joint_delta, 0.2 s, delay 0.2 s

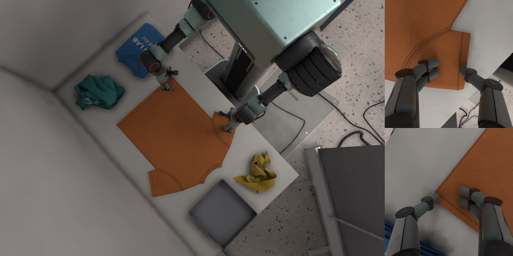R joints -11 -7 85 8 -83 -50, 304 -141 21, -16 26 -95, 68 73 8, 37, tips 0 -28 145, 12 27 147, -12 27 147. L joints -40 -4 104 6 -53 31, 204 182 22, 18 -12 -98, -80 -60 -7, 38, tips 0 28 145, 12 -27 146, -12 -27 146. Torso joints 930. Base. Camera 443 212 1322, -7 -8 -99, -79 61 0

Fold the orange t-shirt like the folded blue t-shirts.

R503499489499507500501t500499501i500500500m500500500 L506501489501504500501t500500500i500500500m500500500 B500500500
